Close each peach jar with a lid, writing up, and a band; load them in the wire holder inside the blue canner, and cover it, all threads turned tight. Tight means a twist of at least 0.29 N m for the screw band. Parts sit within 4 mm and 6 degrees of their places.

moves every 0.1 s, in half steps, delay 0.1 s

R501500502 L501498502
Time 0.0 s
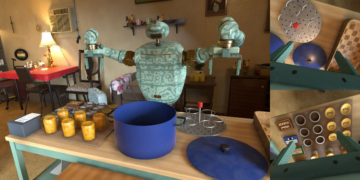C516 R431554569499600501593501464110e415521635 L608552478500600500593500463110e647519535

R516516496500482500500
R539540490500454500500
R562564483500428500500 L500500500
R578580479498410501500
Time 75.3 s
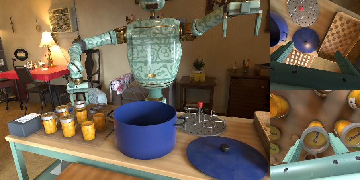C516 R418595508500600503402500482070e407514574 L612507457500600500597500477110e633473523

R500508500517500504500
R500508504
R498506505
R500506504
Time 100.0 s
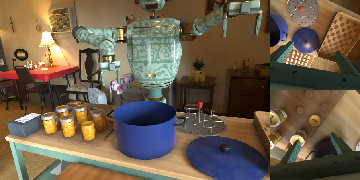C516 R465567513500600499587500549080e414494562 L612507457500600501597501477110e633473523

hold
hold
R500500500
hold
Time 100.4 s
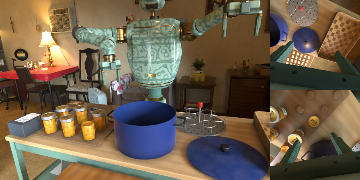C516 R465567514500600500583500555080e414494562 L612507457500600501597501477110e633473523

R500508500e499508498 L500508500e501510497
R500522500e497526497 L500522500e503526497
R500538500e494544496 L500538500e505540496
R500548500e493556494 L499548498e507550495
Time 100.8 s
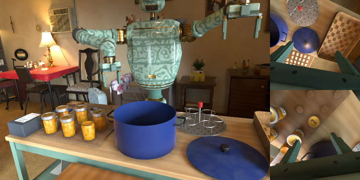C516 R465570514500600500583500555080e414497562 L612511457500600500597500477110e634476523

R500556500e493562492 L500558500e511556494
R500556500e493560492 L500556500e511554494
R501550502e493556492 L499550503500500500500e509550495
R501546502e493552492 L499546503e509548495
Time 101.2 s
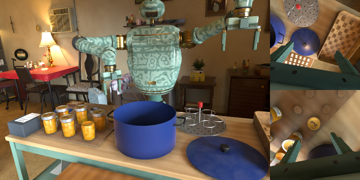C516 R465582514500600500584500555080e412509560 L612523456500600501597500477110e636487522

R498546501e493552492 L501546502e509548495
R498542501e493550492 L501542502e507546495
R501542502e493550492 L501542502e509546495
R501538502e493544492 L501536502e507542497
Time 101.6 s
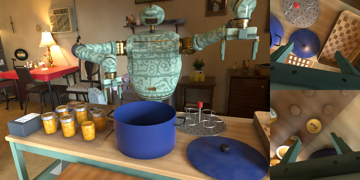C516 R465592514500600500584500555080e410520559 L612533456500600501597500477110e638498521

R501528502e493540492 L500528504e506536498
Re494524496
L501500504
hold
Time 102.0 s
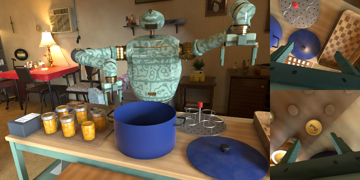C516 R465597514500600500583500555080e409528557 L612537457500600501597500477110e639505520

hold
hold
R499526496
R496548495
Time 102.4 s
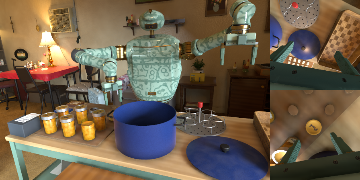C516 R465597514500600500583500555080e409528557 L612537457500600501597500477110e639505520

R496558495
R497556497
R497544499
R498528501499500503500
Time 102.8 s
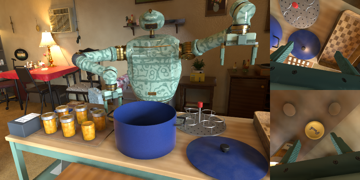C516 R465609513500600501583499555080e410535556 L612537457500600501597500477110e639505520

hold
hold
R500500500
R500500500
hold
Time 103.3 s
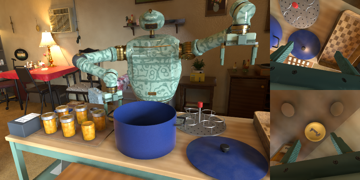C516 R465611513499600500584501555080e410537556 L612537457500600501597500477110e639505520

hold
R500520504
R497540510
R496542508
R499532503
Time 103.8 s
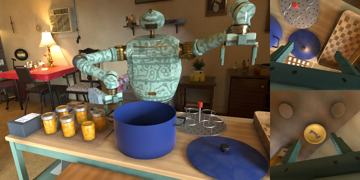C516 R464615513499600500583501555080e410539556 L612537457500600501597500477110e639505520

R501524502
R501516502
R500508500
R500502500499500498475
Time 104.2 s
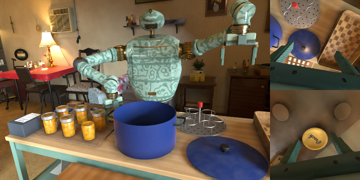C516 R464621514499600500583500555080e411543556 L612537457500600501597500477110e639505520

hold
hold
hold
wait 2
R500476500500494500500
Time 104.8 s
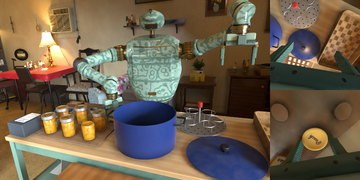C516 R464621514500600500583500555064e410543556 L612537457500600501597500477110e639505520

R500448500500482500500
R498414494500456500500
R494390485501434502500
R488386468501424502500
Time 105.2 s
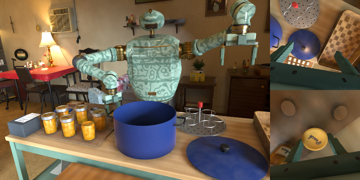C516 R464611513500600499574500568064e409538557 L612537457500600501597500477110e639505520

R480392448500420500500
R472416421500420500500
R465446402501420502500
R460474389501420502500
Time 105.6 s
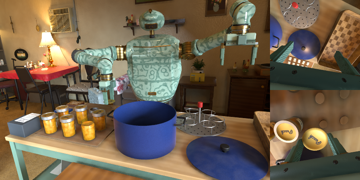C516 R460589502500600500525500597064e411529555 L612537457500600501597500477110e639505520

R460494387498422501500
R461510397498430501500
R468516414496442501500
R479522444496458501500
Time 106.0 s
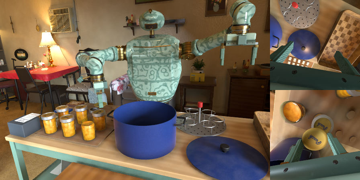C516 R452586479501600501469499595064e421533544 L612537457500600501597500477110e639505520

R487524471496474501500
R494522489498488501500 L499498503
R499516496
R500508500
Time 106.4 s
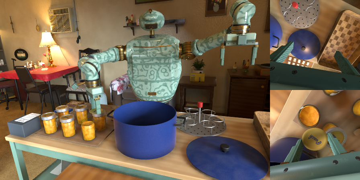C516 R449590470500600500449500586064e427537539 L612537457500600501597500477110e639505520

hold
hold
hold
R478502487
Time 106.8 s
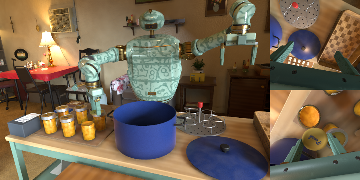C516 R449592470500600500449500586064e427538539 L612537457500600501597500477110e639505520

R455506472
R449516468
R455524472
R473524485
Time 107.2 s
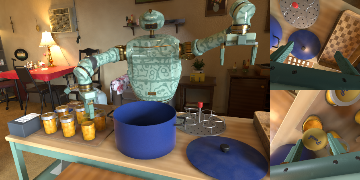C516 R441594464501600500449500586064e431539537 L612537457500600501597500477110e639505520

R489520493499500503500
R497516499
R500512500
R500506500
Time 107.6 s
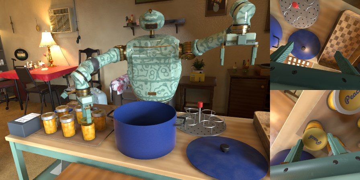C516 R438598463500600500449500586064e434541535 L612537457500600501597500477110e639505520

hold
hold
hold
R499500503502500499516
hold
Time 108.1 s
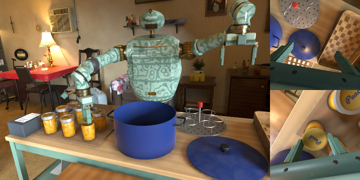C516 R438598463500600499449500586067e434541535 L612537457500600501597500477110e639505520

hold
hold
R501494502
R498480511498496501500
R496464529498492501506
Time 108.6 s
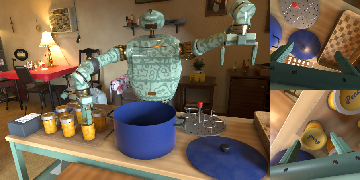C516 R438598463500600500449500586080e434541535 L612537457500600501597500477110e639505520

R490466566500482500500e420484556
R484476600500474500500
R482486622500470500500
R482492629502470499500
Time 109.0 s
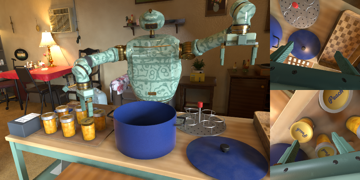C516 R437592475499600499439500579086e419539546 L612537457500600501597500477110e639505520

R483494630502468499500
R483496630502468499500
R481500631502468499500
R481502631502468499500
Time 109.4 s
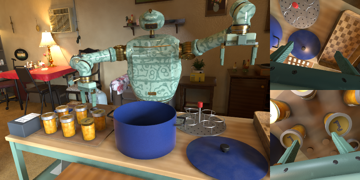C516 R433591503499600499423500563086e402539569 L612537457500600501597500477110e639505520

R482508633502466499500
R483516630504468500500
R481530627504468500500
R482544618502468499500
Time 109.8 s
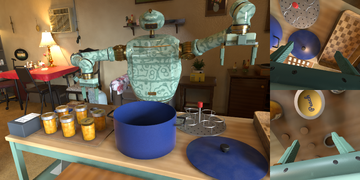C516 R429593530500600499410500543086e395537595 L612537457500600501597500477110e639505520

R485560597502470499500
R490568570503474501500
R494562541501480502500
R497544516500488500500
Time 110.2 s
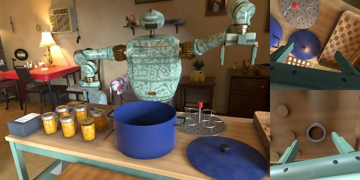C516 R426605551500600500403500523086e395534614 L612537457500600501597500477110e639505520

R500522504500494500500
hold
hold
hold
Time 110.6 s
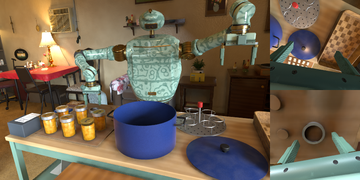C516 R426612553500600500401500517086e395534615 L612537457500600501597500477110e639505520

hold
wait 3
R504522499
R507544497
R506548498
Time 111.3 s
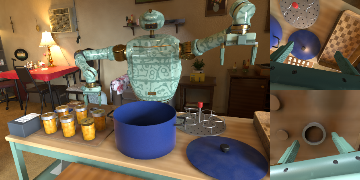C516 R426615552500600500401500517086e395535614 L612537457500600501597500477110e639505520

R502536499
R498526501
R499518503
R501510502
